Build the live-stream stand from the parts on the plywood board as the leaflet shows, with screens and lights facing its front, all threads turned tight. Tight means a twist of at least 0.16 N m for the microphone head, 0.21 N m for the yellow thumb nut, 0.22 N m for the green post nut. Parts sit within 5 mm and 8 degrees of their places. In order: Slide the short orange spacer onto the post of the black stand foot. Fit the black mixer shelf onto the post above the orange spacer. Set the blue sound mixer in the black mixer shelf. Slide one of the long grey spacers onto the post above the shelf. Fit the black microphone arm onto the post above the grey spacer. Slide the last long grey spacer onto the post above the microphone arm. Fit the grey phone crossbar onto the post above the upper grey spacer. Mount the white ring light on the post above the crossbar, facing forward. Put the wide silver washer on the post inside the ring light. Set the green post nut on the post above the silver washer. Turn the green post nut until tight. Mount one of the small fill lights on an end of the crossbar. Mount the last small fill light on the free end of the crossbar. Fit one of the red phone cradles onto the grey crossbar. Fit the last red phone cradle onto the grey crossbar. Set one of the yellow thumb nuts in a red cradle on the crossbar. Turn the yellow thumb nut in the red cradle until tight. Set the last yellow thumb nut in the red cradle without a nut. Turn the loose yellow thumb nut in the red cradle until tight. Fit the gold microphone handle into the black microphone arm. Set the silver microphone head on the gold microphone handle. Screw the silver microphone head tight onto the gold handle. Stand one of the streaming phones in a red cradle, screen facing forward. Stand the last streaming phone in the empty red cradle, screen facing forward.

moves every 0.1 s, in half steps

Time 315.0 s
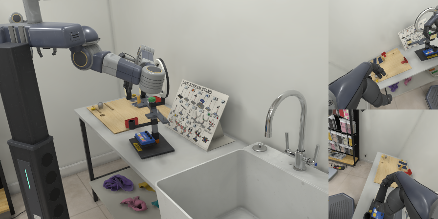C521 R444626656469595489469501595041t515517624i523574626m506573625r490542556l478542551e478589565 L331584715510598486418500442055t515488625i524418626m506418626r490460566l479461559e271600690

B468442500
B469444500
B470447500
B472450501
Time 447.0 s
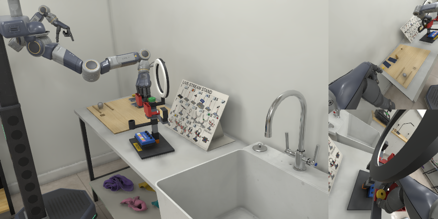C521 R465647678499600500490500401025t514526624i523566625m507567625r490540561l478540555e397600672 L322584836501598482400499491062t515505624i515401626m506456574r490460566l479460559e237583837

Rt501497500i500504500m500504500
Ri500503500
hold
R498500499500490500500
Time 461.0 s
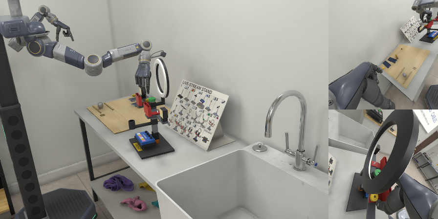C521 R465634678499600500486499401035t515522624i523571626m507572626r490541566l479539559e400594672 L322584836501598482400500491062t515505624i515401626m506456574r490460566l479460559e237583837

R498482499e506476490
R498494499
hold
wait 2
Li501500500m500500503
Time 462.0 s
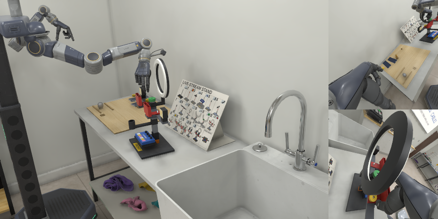C521 R465632678499600500486499401035t515522624i523571626m507572626r490541566l478539560e401591670 L322584836501598482400500491077t515510624i520396625m505439613r490460566l479460559e237583837

hold
Lm501475502
hold
hold
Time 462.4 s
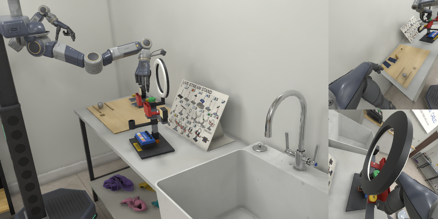C521 R465632678499600500486499401035t515522624i523571626m507572626r490541566l478539560e401591670 L322584836501598482400500491096t515512623i524394624m506395626r490460566l479460559e237583837

Lm500498499
R496492501501498498500e501488489
R490486503501492496500e503464464
R476484503499484498500e501456450
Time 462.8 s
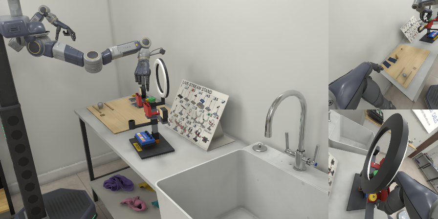C521 R465631679501600500489500401035t515522624i523571626m507572626r490541566l478539560e401587666 L322584836501598482400499491096t515512623i524394624m506393625r490460566l479460559e237583837

R466478503500478500500e492470448
R462474504500472500500e486480450
R462472506502466499500e484482450
R465472508502464499500e483480453
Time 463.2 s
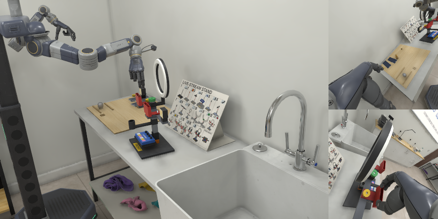C521 R457626680501600500510500400035t515522624i523571626m507572626r490541566l479539560e398582654 L322584836501598482400500491096t515512623i524394624m506393625r490460566l479460559e237583837

R467474507499464498500e480486456
R468476505499464498500e479490460
R470476504502466499500
R471478506502466499500
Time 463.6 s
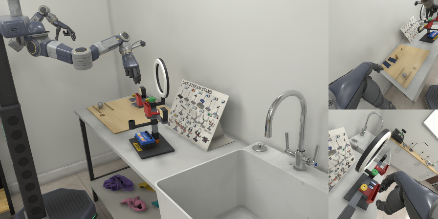C521 R451621682503600501536500407035t515522624i523571626m507572626r490541566l479539560e393579645 L322584836501598482400499491096t515512623i524394624m506393625r490460566l479460559e237583837

R472478506501464498500
R474478503501464498500
R474480503501464498500e474488466
R474480505502464499500
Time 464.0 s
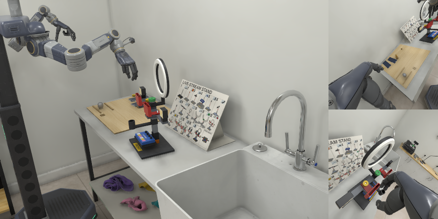C521 R445616683504600502561499421035t515522624i523571626m507572626r490541566l479539560e387578637 L322584836501598482400499491096t515512623i524394624m506393625r490460566l479460559e237583837

R474480505502464499500
R474480503503466497500
R474480503504466499500
R474480503502464499500e467494470
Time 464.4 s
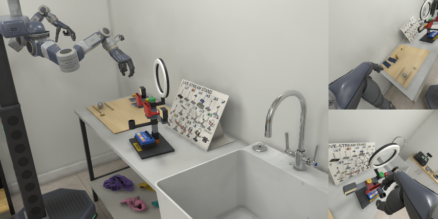C521 R440612685504600505580500440035t515522624i523571626m507572626r490541566l479539560e381577630 L322584836501598482400499491096t515512623i524394624m506393625r490460566l479460559e237583837

R476480504502464499500e467494472
R476482504504464499500e463500473
R476482504504464499500
R476480503502464499500
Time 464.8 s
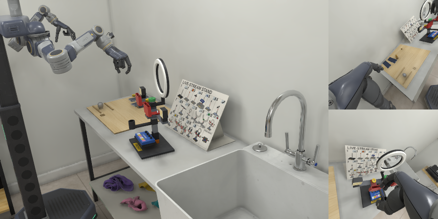C521 R435608686503600508593500464035t515522624i523571626m507572626r490541566l479539560e373577624 L322584836501598482400499491096t515512623i524394624m506393625r490460566l479460559e237583837

R476482503502464499500
R476482503504464499500
R474480505504466499500e466504482
R476480504502466499500e471502485
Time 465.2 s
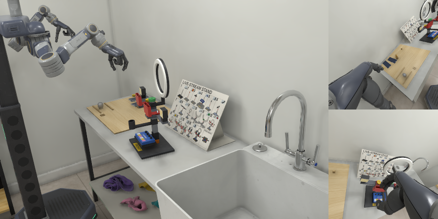C521 R430604687501599510600500491035t515522624i523571626m507572626r490541566l479539560e365578619 L322584836501598482400499491096t515512623i524394624m506393625r490460566l479460559e237583837

R476480503502464499500e472506489
R474480503504464501500e470510488
R474480505504464501500
R474480505502464501500
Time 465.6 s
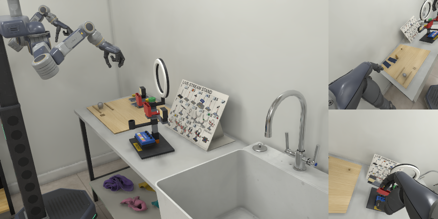C521 R424600688498599512598500518035t515522624i523571626m507572626r490541566l479539560e359580617 L322584836501598482400500491096t515512623i524394624m506393625r490460566l479460559e237583837

R474480503502464501500
R474480503502464501500
R472480506502464501500
R471478506502464501500e495500497
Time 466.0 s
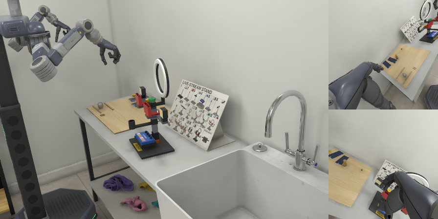C521 R419595690494599512589500545035t515522624i523571626m507572626r490541566l479539560e357582617 L322584836501598482400499491096t515512623i524394624m506393625r490460566l479460559e237583837

R471476506502464501500
R470474504502466501500
R466474505502466501500
R465474508501466502500
